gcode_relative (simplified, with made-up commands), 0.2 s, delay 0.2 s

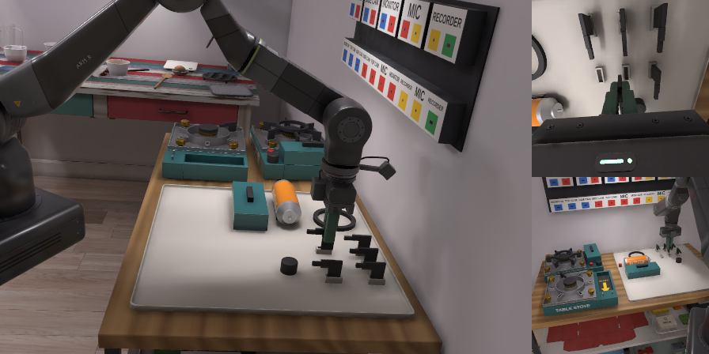R 317 -598 69, 0 0 -100, -87 -49 0, 5. Base. Camera -517 -817 532, 85 37 -39, 43 -90 10

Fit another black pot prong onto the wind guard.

G91 G1 X35.3 Y39.6 Z14.2 A-0.1 B0.1 C-2.9 S0.0
